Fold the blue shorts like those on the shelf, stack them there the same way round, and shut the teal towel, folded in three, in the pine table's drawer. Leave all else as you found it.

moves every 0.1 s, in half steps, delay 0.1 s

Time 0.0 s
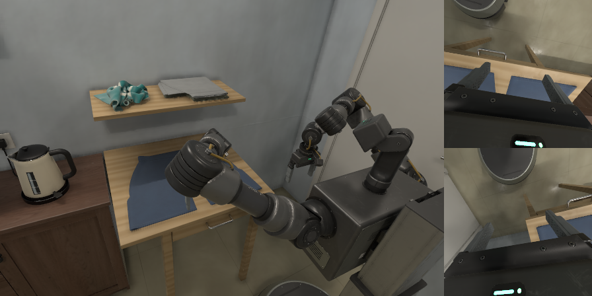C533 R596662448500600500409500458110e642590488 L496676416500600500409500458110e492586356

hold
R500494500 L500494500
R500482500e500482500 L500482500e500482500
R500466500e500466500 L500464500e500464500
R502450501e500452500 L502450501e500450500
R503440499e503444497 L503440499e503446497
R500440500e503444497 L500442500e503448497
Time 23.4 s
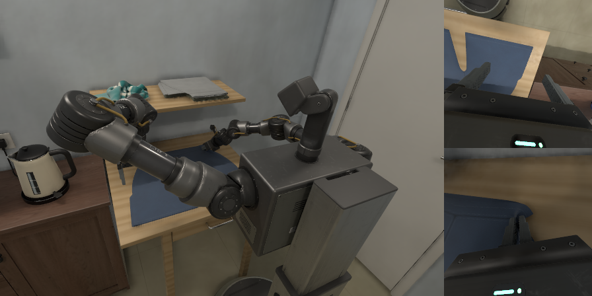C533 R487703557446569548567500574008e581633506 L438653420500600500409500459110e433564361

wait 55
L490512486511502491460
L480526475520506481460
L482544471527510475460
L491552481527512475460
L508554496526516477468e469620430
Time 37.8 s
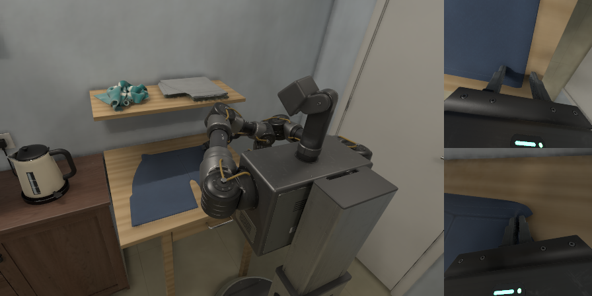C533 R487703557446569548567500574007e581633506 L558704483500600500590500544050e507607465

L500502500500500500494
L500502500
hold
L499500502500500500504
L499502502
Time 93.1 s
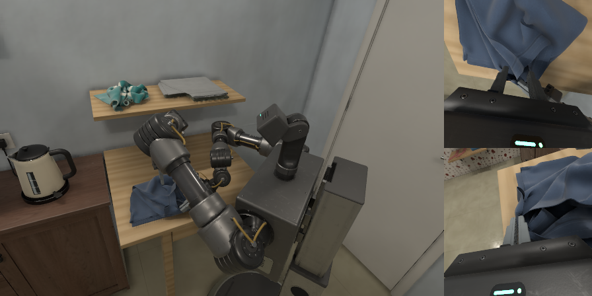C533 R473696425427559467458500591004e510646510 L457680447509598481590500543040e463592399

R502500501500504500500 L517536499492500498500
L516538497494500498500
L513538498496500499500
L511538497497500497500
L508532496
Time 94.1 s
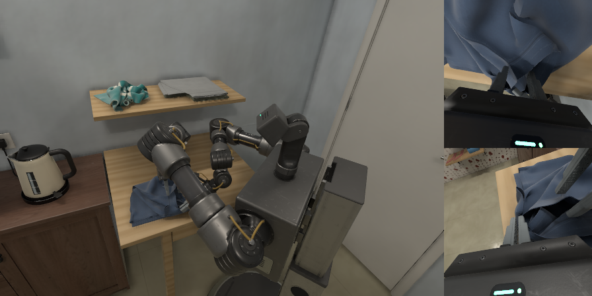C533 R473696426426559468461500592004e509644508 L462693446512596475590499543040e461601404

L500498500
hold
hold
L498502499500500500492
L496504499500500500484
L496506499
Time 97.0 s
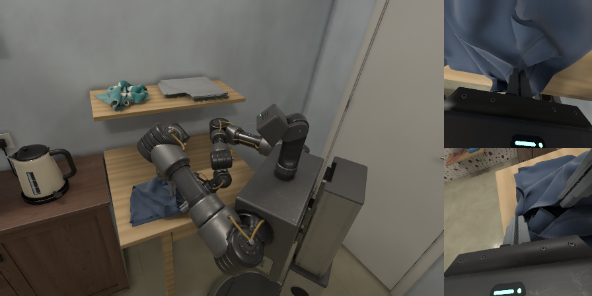C533 R473696426426559468461500592004e509644508 L461694445513596475590499543002e461602404

L494492494504502501500
L488486490506506502500
L487482488505508504500
L486478485507510504500
L484478483507510504500
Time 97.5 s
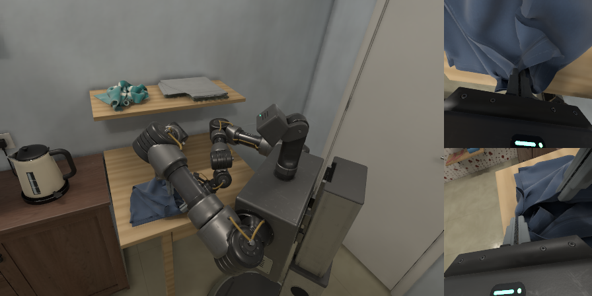C533 R473696426426559468461500592004e509644508 L459691443509597478592500539002e459598400

L483480480510510503500
L484484478508510502500
L484488476510512503500
L486490477510514503500
L487494475514520502500
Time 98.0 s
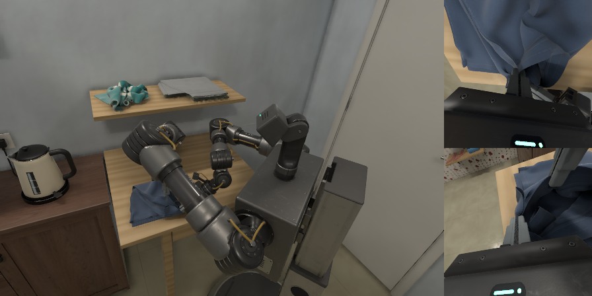C533 R473696426426559468461501592004e509644508 L455687438505599485596500530002e454594390

L488496471518524502500
L489498467521528500500
L490498465521528498500
L492498464521530498500
L497498463521530500500
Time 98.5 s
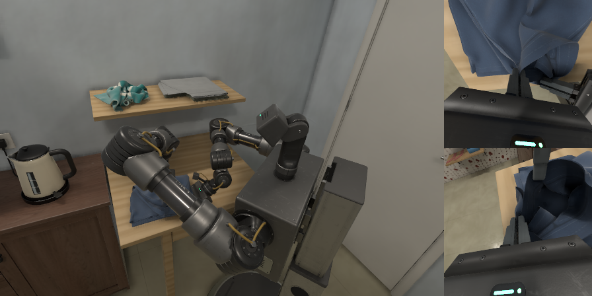C533 R473696426426559468461500592004e509644508 L453687431502600500600498508002e447591373

L499498464521530500500
L499498464521528500500
L500498466521528500500
L504500468519528500500
L507502471518530497500e482510430
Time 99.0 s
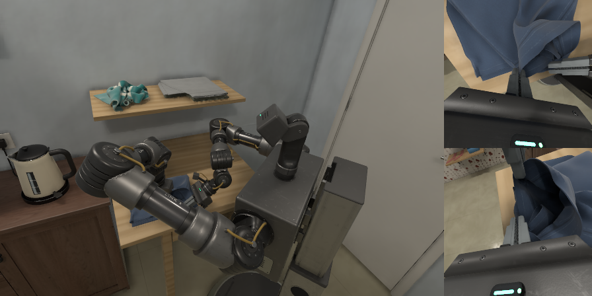C533 R473696425426559468461501592004e509644508 L453687422503598517599500483002e441592354

L510502476519528493500e483516432
L511506478519528491500
L513510479518528491500
L515514479518530491500
L516516482518530491500
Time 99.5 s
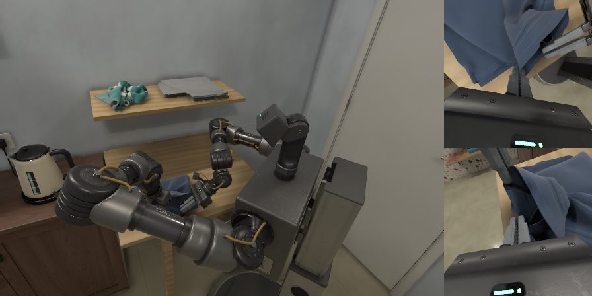C533 R473696425426559468461501592004e509644508 L455688417514594530592499461002e437598339

L517518484517526493500
L519516487514524494500
L516514490510518495500
L512510495508514494500
hold
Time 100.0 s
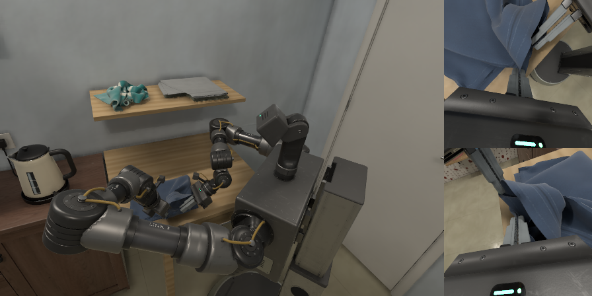C533 R473696425426559468461501592004e509644508 L459692414524590537583500445002e435606331

L503502499503504499500
hold
hold
hold
R500500500503500497516
R501502498504498493500
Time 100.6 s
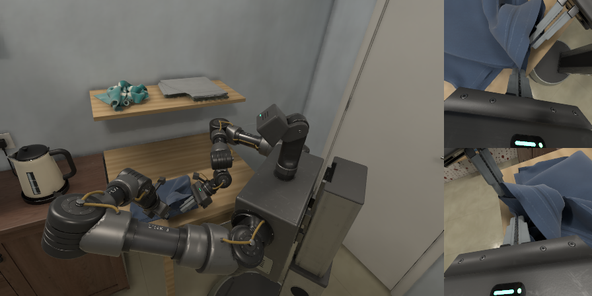C533 R473696426426559468461501592004e508643507 L459692414525589538582500443002e434607330

R501502498505498489500e490460491
R504504499507498483500
R506502502508498480500e491430482
R508504500509498478500
R508504502509498478500
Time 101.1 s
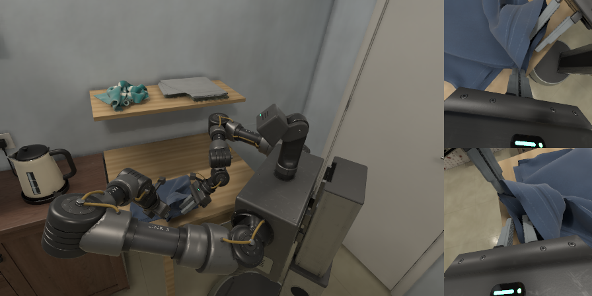C533 R474697426434569471459500591020e506631504 L459692414525589537582500443002e434607330

R512504502509498478500
R511504504510496476500
R514504502512496476500
R515504505510498480500
R517502505507500483500
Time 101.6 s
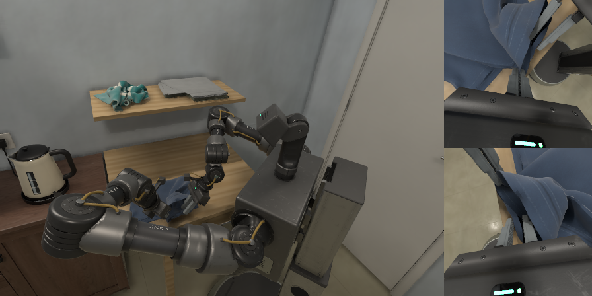C533 R476698426449583476457499590020e506624500 L459692414525589537582500443002e434607330

R521502507507500483500
R523502507507500485500
R527502508507500485500e500468485
R527502508506500487500e503466490
R519502506505500491500e502472492
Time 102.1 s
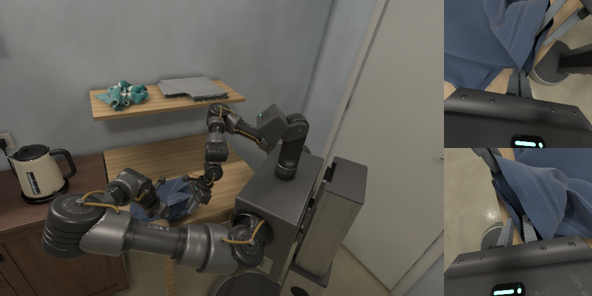C533 R481699428459589481457499590020e506618498 L459692414525589537582500443002e434607330

R510502503502500494500
R502500501
hold
hold
hold
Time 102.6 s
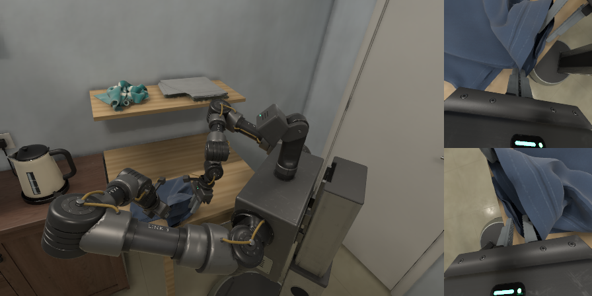C533 R483699429463591483457500590020e506616498 L459692414525589537582500443002e434607330

R503492499500500500505
R507482498501500498500
R509470497
R512460495501500496500
R513456498502500494500
R511454499502500494500
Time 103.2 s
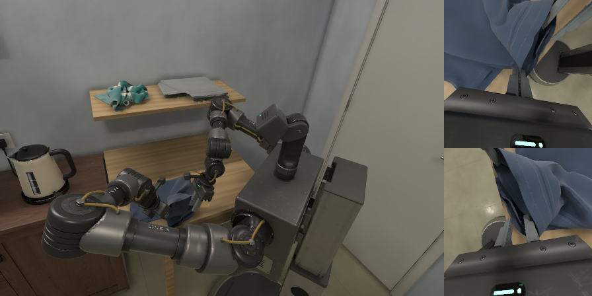C533 R485693428464592483457500590025e508609497 L459692414525589537582500443002e434607330

R510460501502500494500
R508466500502500494525
R508478502502500494500
R505486504502500494500
R500494513502498494500
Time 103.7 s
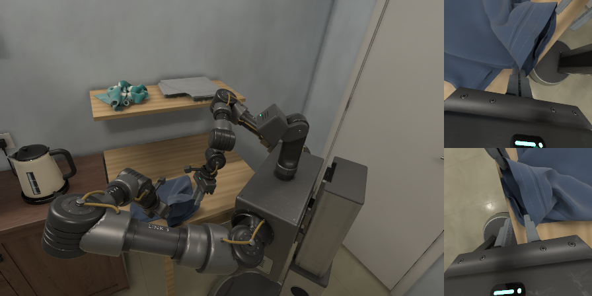C533 R487685428468594485457500590040e510603497 L459692414525589537582500443002e434607330

R493498523504498495500
R487500536504498495500
R484500543503498497500
R483500547501498496500
R484500543501498496500
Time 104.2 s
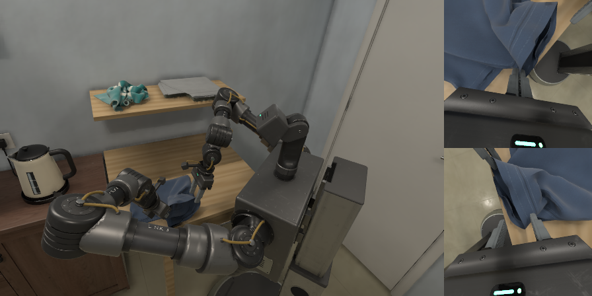C533 R485685435472595487456500590050e514604504 L459692414525589538582500443002e434607330

R486500533502498494500
R492500520
R495500509501498498500
R499500504
hold
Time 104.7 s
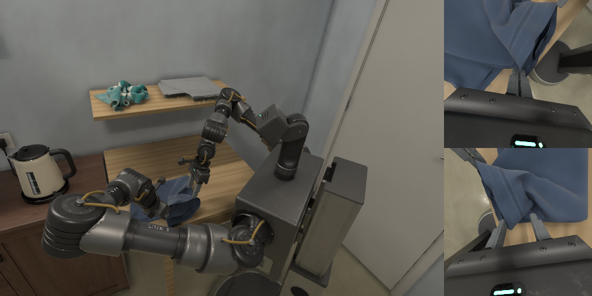C533 R482685441475596487454500589050e516606507 L459692414525589537582500443002e434607330

hold
hold
R503510497
R504520495
R504528493
R504528493
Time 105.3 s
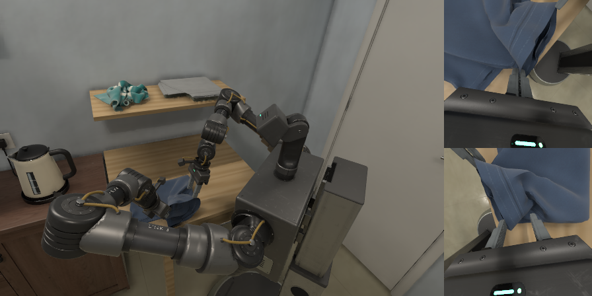C533 R482687441475596487454500589050e514608507 L459692414525589537582500443002e434607330

R506528494
R506528494
R504528493
R504526493e490508491
R504516495e493504489
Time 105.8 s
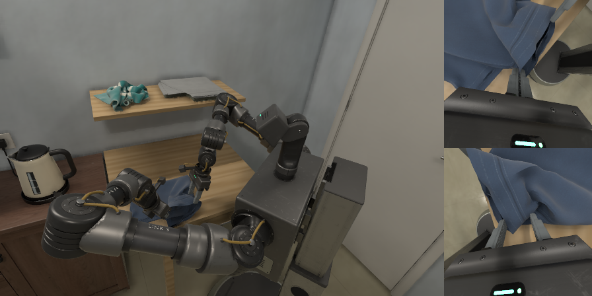C533 R483694439475596487454500589050e512612505 L459692414525589537582500443002e434607330

hold
hold
R500500500500500500490
R500500500500500500490
R500500500500500500490
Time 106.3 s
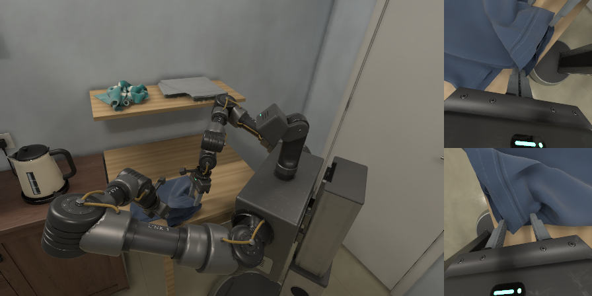C533 R484695439475596487454500589041e511612505 L459692414525589537582500443002e434607330

R500500500500500500494
hold
hold
R500500500500500500490
R500500500500500500490
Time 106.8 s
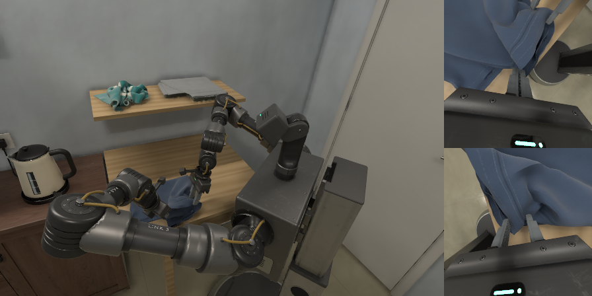C533 R484695439475596487454500589028e511612505 L459692414525589537582500443002e434607330

R500500500500500500495
hold
hold
hold
R500500500500500500490
R500500500500500500490
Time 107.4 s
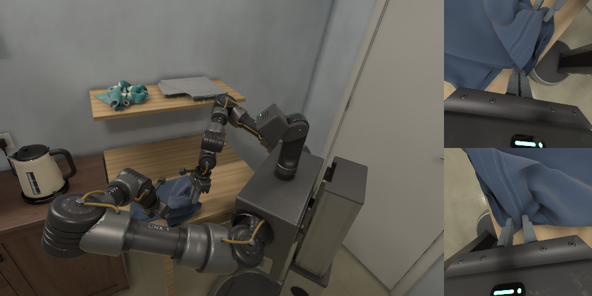C533 R484696439475596487454500589013e511612505 L459692414525589537582500443002e434607330

R500500500500500500497
hold
R502500501502500501495
R502500501502500501495
hold
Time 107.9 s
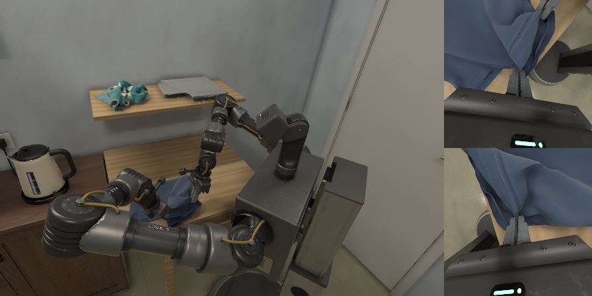C533 R484696439475596487454500589004e511612505 L459692414525589537582500443002e434607330

hold
R503494499
R505488497498500499490
R508480494
R511478493
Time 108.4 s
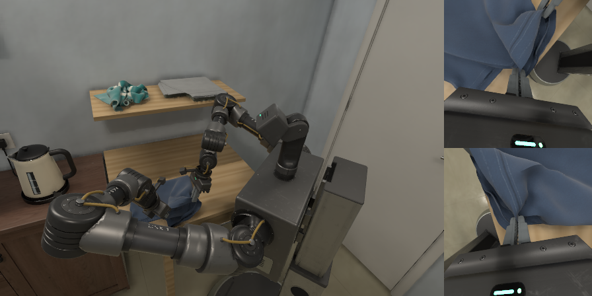C533 R485694438475596487454500589004e512611505 L459692414525589537582500443002e434607330

R516476490
R516480488
R516484488
R517490486501500498500
R519494487
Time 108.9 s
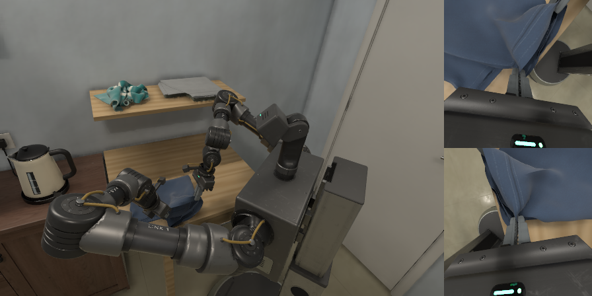C533 R488689436475596487454500589004e512606503 L459692414525589537582500443002e434607330

R517500486501500496500
R517506486501500496500
R519510485501498496500
R519512485501498496500
R517514486501500496500
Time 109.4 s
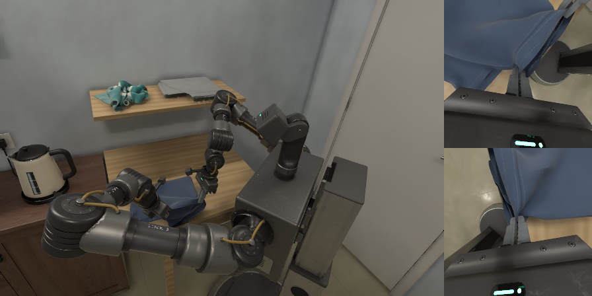C533 R492691432478597488454501589004e510606499 L460692414525589537582500443002e434607331

R514514490
R511514493
R508508496501500498500
hold
hold
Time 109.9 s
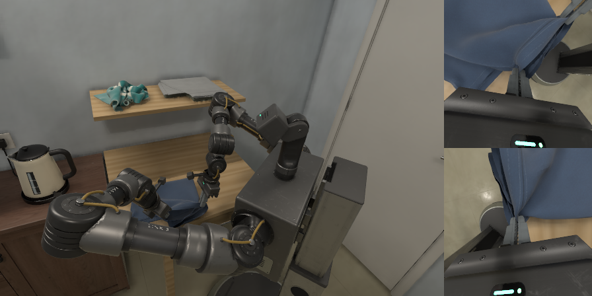C533 R494693431479597488454501589004e508607496 L460693414526589537582500443002e434607331

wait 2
R501506503 L499504502
R499512504 L499510504
R497518503 L501516504
R497516503500500500514 L499516504500500500515
R500510500502500501511 L499510497500500500513
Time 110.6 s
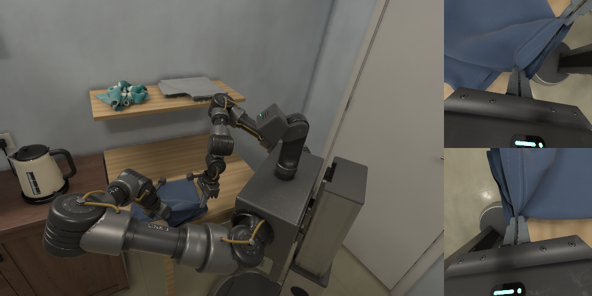C533 R493695431479597488454501589004e507610497 L460695415526589537582500443002e434608332

R506504495502500501526 L496504492500500500528
R509500490 L498500487
R510498488500500500525 L497498482500500500525
R508496488 L498496485
R505494489500500500520 L499494489500500500516
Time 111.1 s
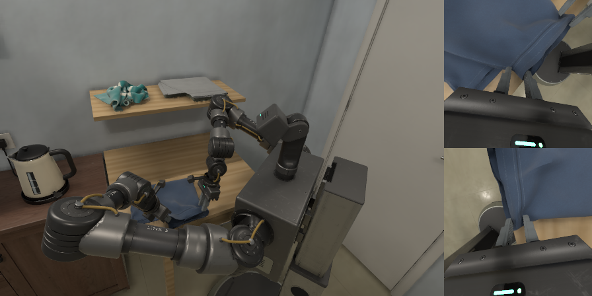C533 R495696430479597489454500589037e506609494 L459695413526589537582500443040e434609329

R504490493 L500490494
R503484499 L497484497
R502478501 L496476499
R503472503 L494470500e511476493
R505464504 L492464498
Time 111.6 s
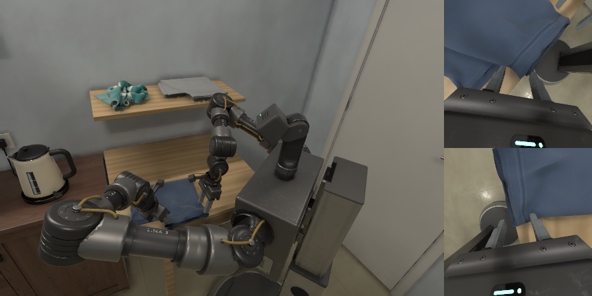C533 R496693428479597489454500589050e507606493 L459692411526589537582500443051e435606327

R507460504 L489460496
R505458504 L487458496
R505460506500500500510 L484460497500500500509
R506460506 L482458498
R506462508e524466512 L484462499497498501500
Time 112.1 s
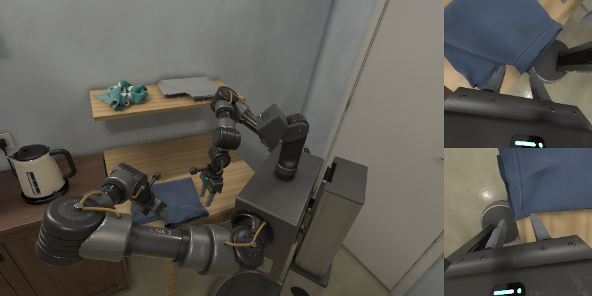C533 R497683430478597489454500589058e512598496 L455682411525589538582500443051e438601323

R505474506e517476507 L487474500
Re509488505
hold
hold
hold
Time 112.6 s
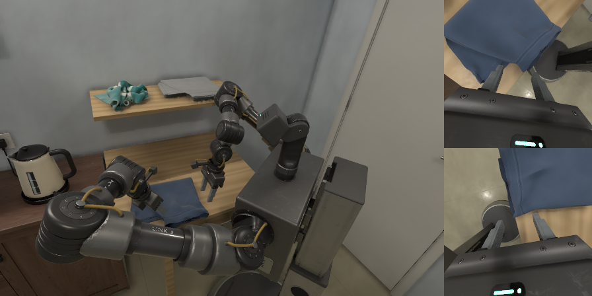C533 R497679431479597489454500589060e515595497 L453678411525590537583500444060e439599323

hold
hold
hold
hold
R500498500 L503496499
R500490500e500490500 L503490499e501488498
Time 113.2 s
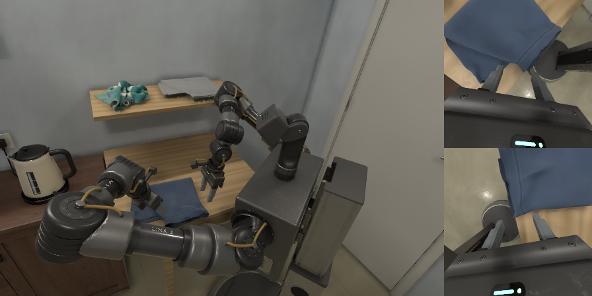C533 R497679431479597489454500589060e515595497 L453678410525590537583500444060e439599323

R500478500e500478500 L500478500e501476498
R501464498e499464502 L500466500e500464500
R503454499e502456501 L500454500e501456498
R502444501e506448502 L502444501e503450497
R500448500e505450504 L500446500e503452499
